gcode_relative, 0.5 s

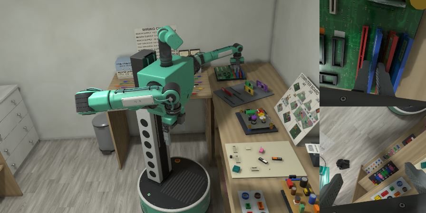R 382 -453 359, 0 0 -100, 0 100 0, 110. L 151 907 52, 1 0 -100, 86 51 0, 14. Base. Camera 932 -1242 1085, -53 68 -51, 82 56 -11

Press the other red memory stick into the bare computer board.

T2 G91 G1 X1.4 Y-13.8 Z25.5 A0.3 B0.4 C1.0 S13.6
